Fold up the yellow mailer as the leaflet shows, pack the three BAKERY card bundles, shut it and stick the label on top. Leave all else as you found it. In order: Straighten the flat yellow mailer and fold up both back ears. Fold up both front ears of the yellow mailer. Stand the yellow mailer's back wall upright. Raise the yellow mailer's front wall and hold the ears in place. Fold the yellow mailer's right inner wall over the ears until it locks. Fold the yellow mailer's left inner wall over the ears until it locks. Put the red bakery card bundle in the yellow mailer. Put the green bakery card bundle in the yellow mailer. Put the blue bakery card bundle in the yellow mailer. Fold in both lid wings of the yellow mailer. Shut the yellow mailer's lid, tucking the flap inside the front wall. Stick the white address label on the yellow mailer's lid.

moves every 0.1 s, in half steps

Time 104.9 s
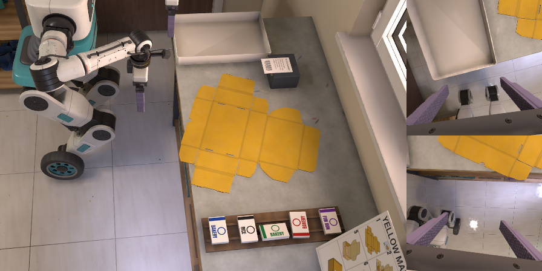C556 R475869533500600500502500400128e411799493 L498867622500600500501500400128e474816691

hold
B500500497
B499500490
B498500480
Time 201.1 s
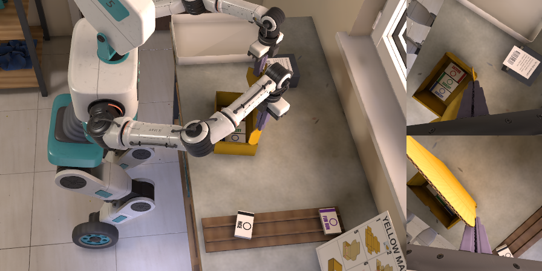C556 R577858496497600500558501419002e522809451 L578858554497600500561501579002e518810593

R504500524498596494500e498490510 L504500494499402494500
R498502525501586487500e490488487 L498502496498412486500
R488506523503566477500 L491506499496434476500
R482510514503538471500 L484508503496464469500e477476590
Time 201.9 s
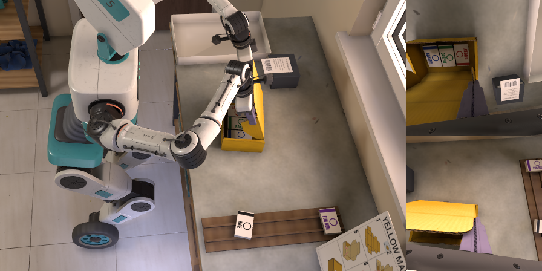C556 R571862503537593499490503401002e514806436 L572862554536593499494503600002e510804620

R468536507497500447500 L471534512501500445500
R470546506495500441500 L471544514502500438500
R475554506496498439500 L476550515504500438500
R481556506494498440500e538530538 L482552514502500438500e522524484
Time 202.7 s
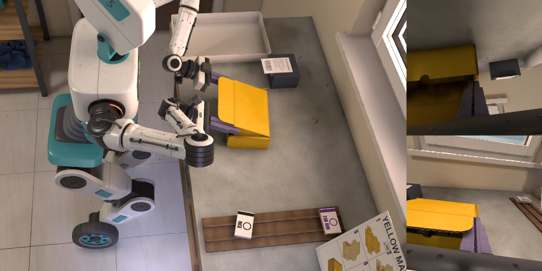C556 R562880506593538499497503400002e524819447 L563881558593538498500503600002e515814618

R501504497496500500500 L500500500504500498500e499462466
R506480498499500524500 L509476501503500523500e469444529
R512462497500500541500 L514460503502500540500
R518454497500500552500 L519450505502498551500
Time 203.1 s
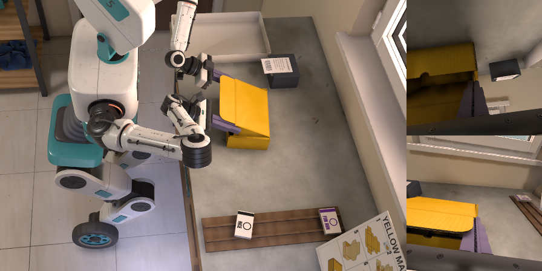C556 R562879506590544498497501400002e519813441 L564879558590544498501501600002e509803621

R523454497502500551524 L522450501501498549524e451452543
R521464498500500541500 L520460500501500539500
R514476498498498527500 L515476500502502525500
R508486499501498513500 L508486499500500511500
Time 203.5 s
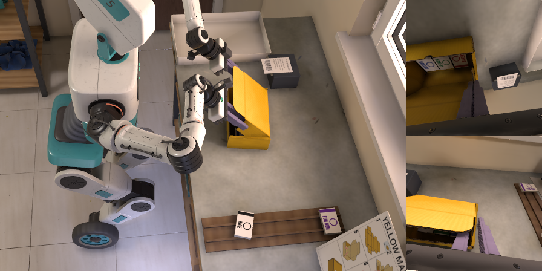C556 R567869506568573498498499400026e512806433 L568870558568574499502500600002e502796627

R500490500501500506500 L499490498499500503500
R492490501 L492490501501500502500
R474480500507502506500e484486487 L481482506502504504500
R451468497521506513500e468490459 L469472509503516503500
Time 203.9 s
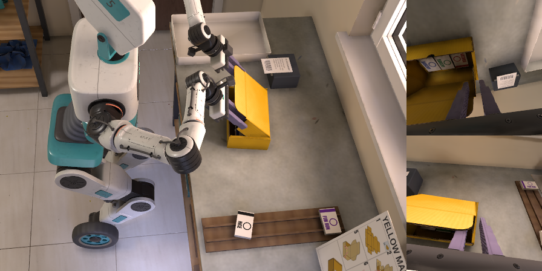C556 R564867506565576500498502400026e510804432 L566867558565576498503500600026e500794628

R434468493540510522530e451512432 L464476522503532503540
R425482488558514534500e433542404 L467494540507552506540
R422492485567516539500e419566395 L475512548508564509540
R424496484567516539500e406574401 L481520547508566509530
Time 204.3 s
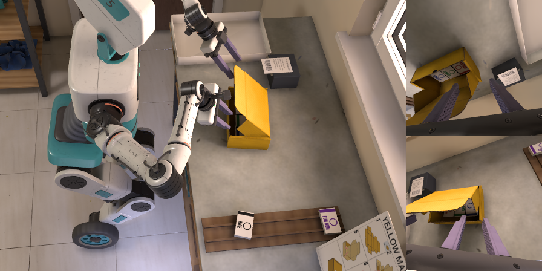C556 R548862503547584526484538409051e497811413 L559865566558579479538497592086e488800647

R432494483567516541500 L493526540509566507500
R449482482570516542500 L513534521509568507500
R481470486572516541500 L530540500510568509500
R526464495573516543500 L540538481510570509500
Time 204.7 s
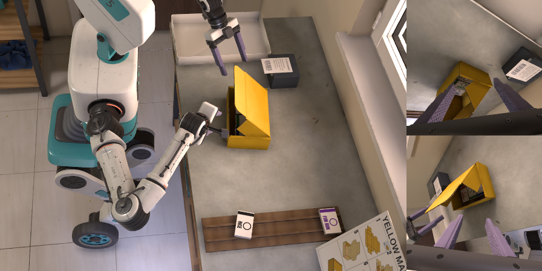C556 R538857500528572564458569441056e475827398 L561872571537584460578496562096e486812654

R562464504573516543500 L542532471509570507500
R575468507572516541500 L543530469509570507500
R570470507566516537500 L539526468509566505500
R559474505555514531500 L532520473506552504500
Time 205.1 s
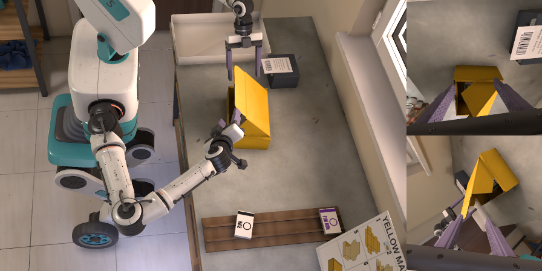C556 R552850501520538590430570486056e477833398 L570878564508588453599499515096e504818640

R541482504537510521500 L523512484503536503500
R519492503517504510500
R503496501505502502500 L503502501502504499500
hold
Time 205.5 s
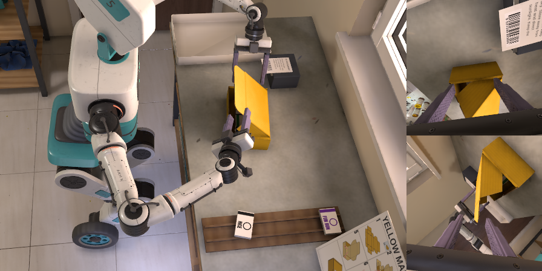C556 R558848502521524595423564501056e479835399 L573880562498589454600501498096e510821633

R498500501
hold
hold
L501498502
hold
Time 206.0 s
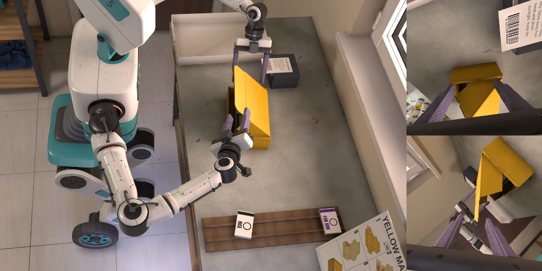C556 R558848502521524595423564501056e479835399 L573880562499589455600500498096e510820633

hold
hold
R501516528500500489488 L507524501e503504497
R501530554498500481460e521520508 L510548502e502504495
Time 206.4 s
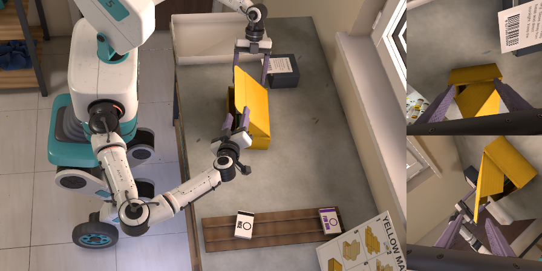C556 R558850506522523595427568501056e480835399 L574883562499589455600500498096e510821633

R506528560498500486460e531524513 L507556501e507524497
R510516550501500491460e532520515 L503544501e505528502
R508508534501500487469e519518509 L501534502
R506510515499500472500e501524502
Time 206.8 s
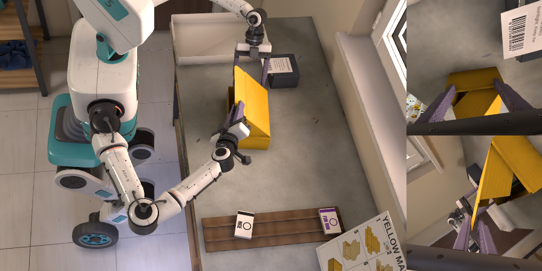C556 R559853515525520595435576501014e486840402 L574887562499588453600500498096e511824632

R503510503497500447500e482536494
R502514499497502427500e476544495
R506516499499500420500e480550498
R511516500497500421500e488562507
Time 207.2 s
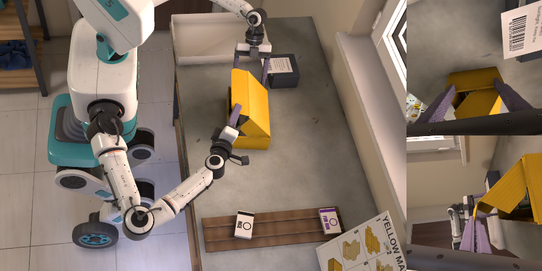C556 R559856515532505595482598501002e482849401 L574887562499588452600500498096e511824633

R511518500495500422500e489578515
R511522500497500421500e489594526
R510522502497500425500e490602539
R510518502497500436500e491598545
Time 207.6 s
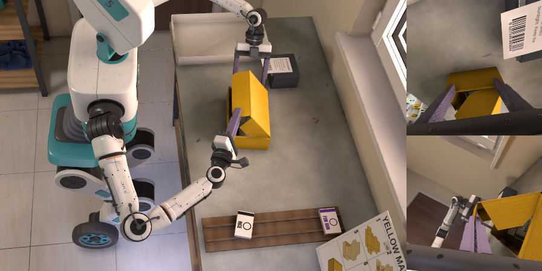C556 R560861515530489595537593499002e479869407 L574887562499588452600500498096e511824633

R507512501499500461540e490572539
R494498502500500520540e488512503
R483488501501500565540e486454467
R478488490503500573540e485438459
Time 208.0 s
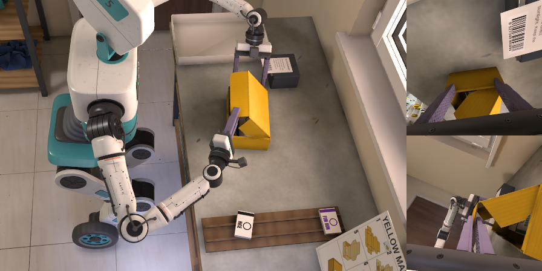C556 R558860515532495594518598499019e476873408 L574887562499588452600500498096e511824633

R479492476502500560540e480450467
R482496462498498531540e470476480
R486496452488492503530e475494491
R496492450466476477500
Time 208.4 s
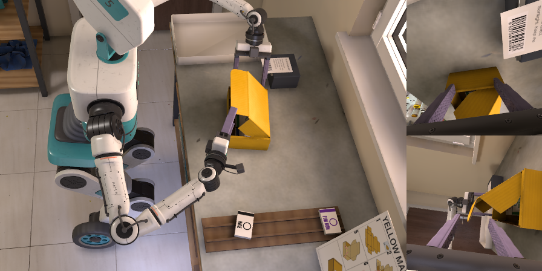C556 R553859506529507596501600492072e471866403 L574887562499588452600500498096e511824633

R511486454448464464500
R526476469444464461500e597494535
R537474484445466462500e616494553
R539476505445466462500
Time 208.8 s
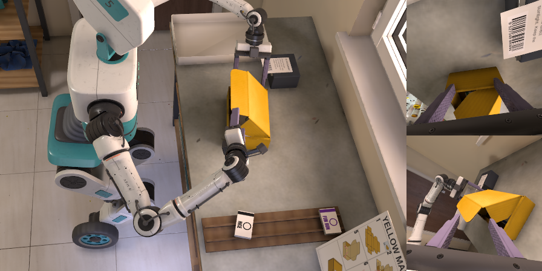C556 R559853500510541591537583459072e489863409 L574887562499588452600500498096e511824633

R537476521442464461500
R533478536440462460500
R530480546439462459500
R524484553438460457500
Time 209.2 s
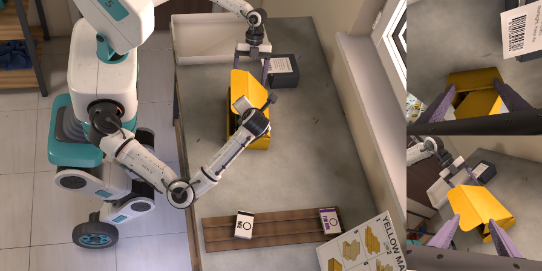C556 R565848508505575566572543446072e514847426 L574887562499588452600500498096e511824633

R520488557438460457500
R514492559438460457500e543406580
R508494560438460457500e523394570
R505494559437462455500e512392573
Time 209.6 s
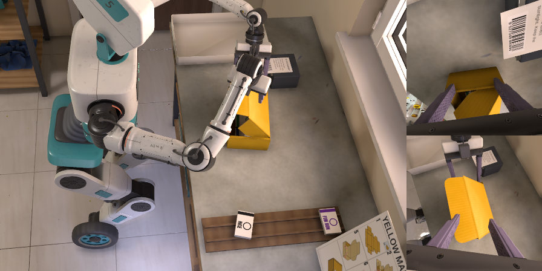C556 R567846521519594528593492464072e524826445 L574887562499588452600500498096e511825632

R502498560440460456500e505404578
R500500552447464462500e498424572
R499502539457472470500e496448562
R502502525475484482500
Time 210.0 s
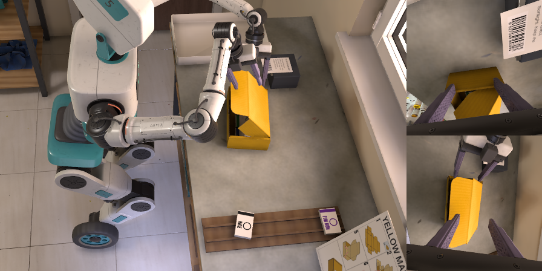C556 R566846531541591500591459496072e524809461 L574887562499588452600500498096e511824632

R502502510491494493500
hold
hold
hold
hold
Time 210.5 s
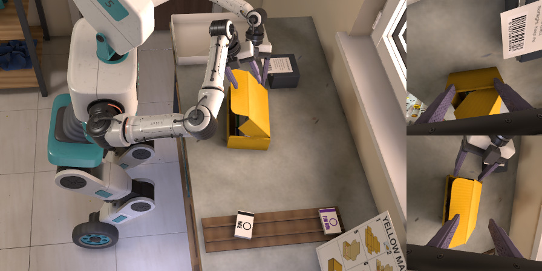C556 R566846532543590499590457498072e524808463 L574887562499588452600500498096e511824633

R505504502
R507506501
hold
hold
hold
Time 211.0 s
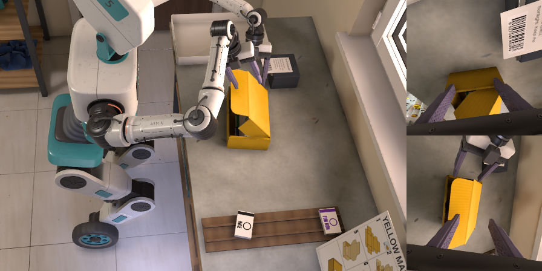C556 R567846532543590499590457498072e524808463 L574887562499588452600500498096e511824633

R506518498
R507534495500502500500
R500542496501502497500
R496542500499500494500
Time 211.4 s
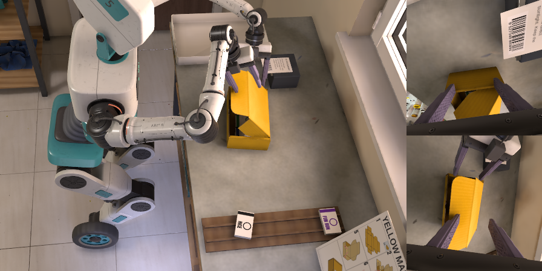C556 R567851531544590499590456497072e525811461 L574887562499588452600500498096e511824633

R496550502499500494500
R503558501
R511558500
R519556498499500507500
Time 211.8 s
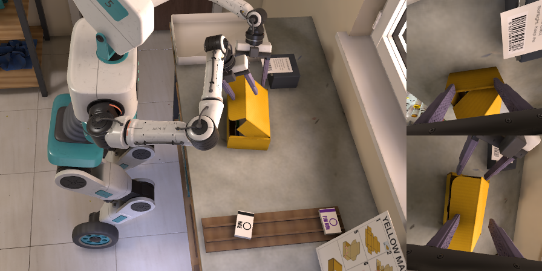C556 R566861531546589499589454497072e526817459 L574887562499588452600500498096e511824632

R523556499501500517500
R523554499501500523500
R517554499501500528500e507520517
R509554501500502530500
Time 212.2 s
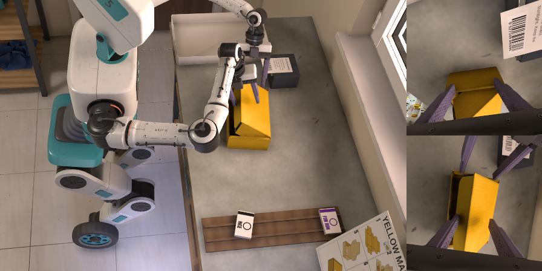C556 R569873531530595499595470497072e528822461 L574887562499588452600500498096e511824632

R504550500500502522500
R500544500501500513504
R491534499500500511500
R485532500501500513511
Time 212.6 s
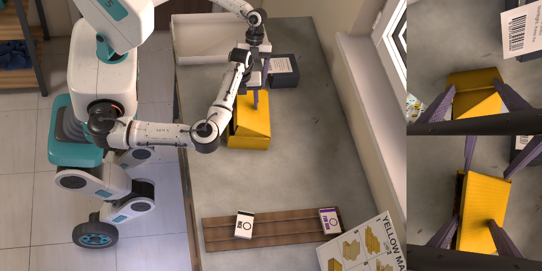C556 R567881531518598499598482497077e529827463 L574887562499588452600500498096e511824632

R485530500502500519500
R487530499500500526504
R489532500499500524500
R494534501500500515500
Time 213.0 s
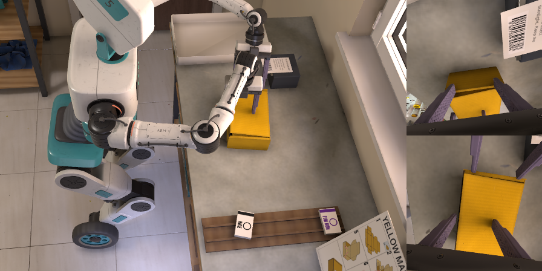C556 R564885531505600499600495497089e529830465 L574887562499588452600500498096e511824633

R496526500501500508500
hold
hold
R500490496499500507460 L500512504506500499500
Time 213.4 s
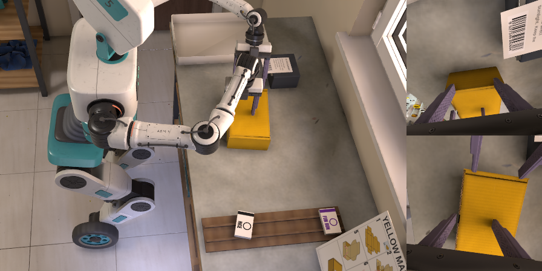C556 R564887532504600500600496497089e529831465 L574887562499588452600500498096e511824632

R505462485499500507460 L499490509505500496460
R519438462502500504460 L504468529497500473460
R529434436500500500500 L507450547489500448460
R536442422499500498460e488466457 L509456561488500440460
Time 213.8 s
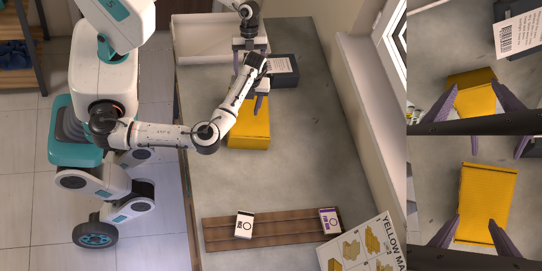C556 R568876523501600500600499497061e528826461 L575881568516585450598480498073e502822644

R540452420499500498467 L511468567485502439463
R536464431499500498500 L513478571485502439500
R526474448499500498500 L515490572486502441500
R514486472 L517502567486502445500
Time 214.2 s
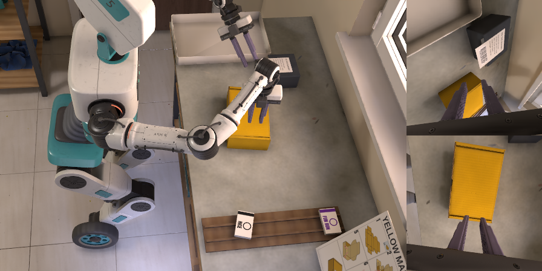C556 R575868508502600500600498497028e526822454 L578876583551564442579438502036e479831662

L519512559485502450500
R500502500 L518516553489502459500
L516516548495500472500
L511510532497500484500
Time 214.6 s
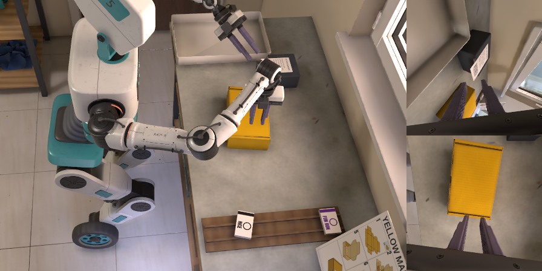C556 R576867507503600500600497497028e526821454 L581879595567541437556418507036e468840667

L506506515
hold
hold
hold
hold
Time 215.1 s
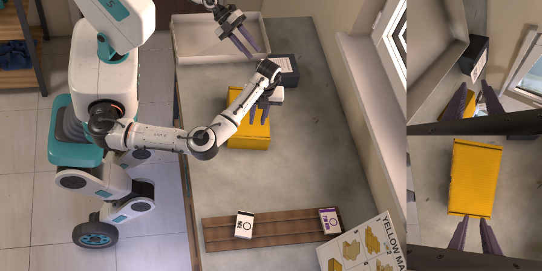C556 R576867507503600500600497497028e526821454 L582880597568538437554416507036e467842667

L499500498
R498498501 L498500496
hold
hold
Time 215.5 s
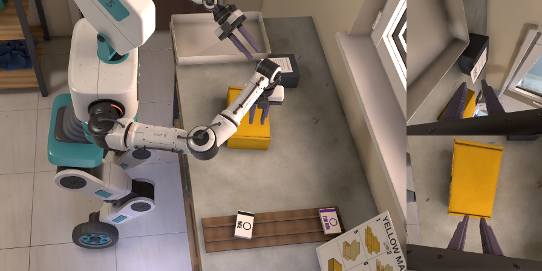C556 R576867507503600500600497497028e526821454 L582879597568538437554416507036e467842667

hold
L519512483
L539522468
R500502500 L542520465
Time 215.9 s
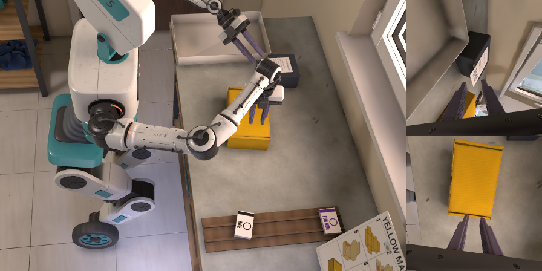C556 R576867507503600500600497497028e526821454 L587882592567539437554416507036e472843665

L536512472500500500464e542500482
L526502480
L517498489
L508498494
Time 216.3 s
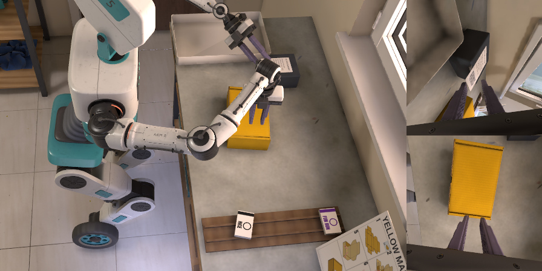C556 R575867507503600500600497497028e526821454 L592883588567539437554416507028e479843662

hold
hold
hold
R500500500
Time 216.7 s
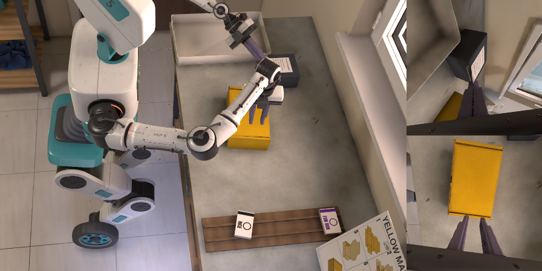C556 R575867507503600500600497497028e526821454 L593882588568538437553416507000e480843662

hold
hold
L496474500
L493438499
L483408485500502500500
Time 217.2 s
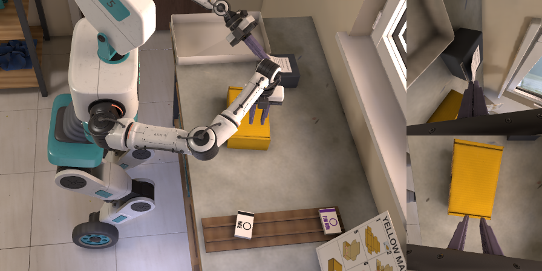C556 R576867507503600500600497497028e526821454 L593878588568538437554416507000e479839662

L472410464500504496500
L461444429501506493500
L456480406501506493500e510456493
L464498420499506494500e515456489
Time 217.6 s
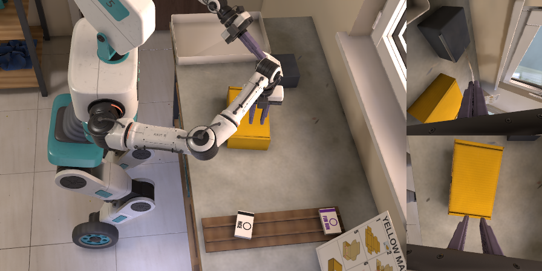C556 R575867507503600500600497497028e526821454 L585863574567536435550414504000e479830662

L478502448
L484506463499502498500
L483504464499504498500e513488490
L482504462501504497500e512526497
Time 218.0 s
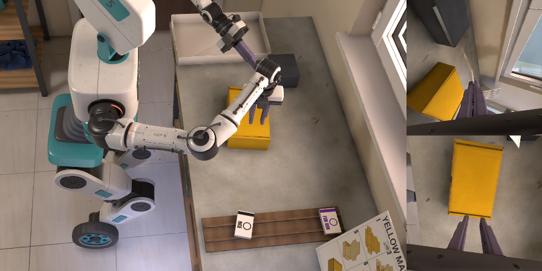C556 R575867507503600500600497497028e526821454 L580863564566534433548412503000e482823659

L485504465501502497500e508542503
L479506450500504496500e514550498
Re499502498 L466508421499506494500e529568486
Re500498500 L458508401501506491500e541576474
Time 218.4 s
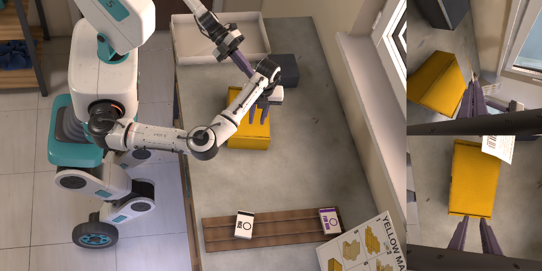C556 R575867507503600500600497497028e526822454 L575865552565532431545411501000e486835658

L454506391500508489500e550572459
L456506397498508490500e548562456
L464504415499504492500e542552456
L475504441500502496500e529542466
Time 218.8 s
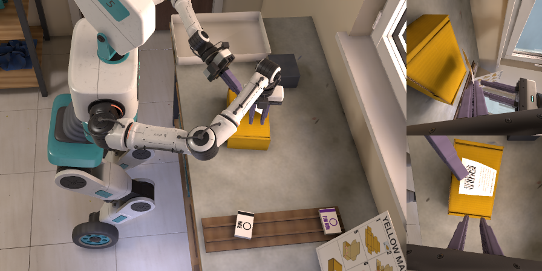C556 R575867507503600500600497497028e526821454 L567866532563528428540408499000e497849649

L486502471499502498500
hold
L500500500
hold
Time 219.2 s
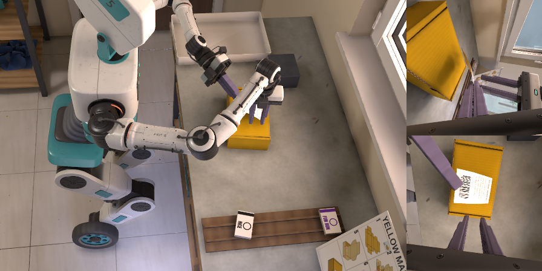C556 R575867507503600500600497497028e526821454 L564866526563527427538408499000e498852647

hold
L503512501502500499500e497520497
L505524502501498497500e492540492
L500530500e491540493
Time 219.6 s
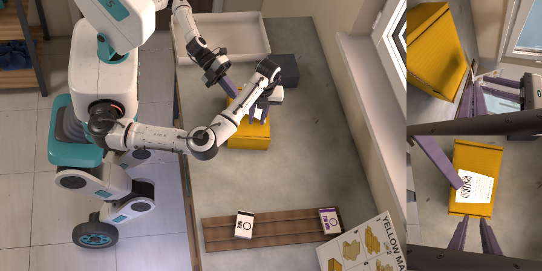C556 R575867507503600500600497497028e526821454 L565869527564527428538407499000e498856646

R501502502 L494528501e488536497
R502508521500498500500 L487528501e483540496
R505516543500496500500 L485532500e479546496
R509526561 L486534502e476548495
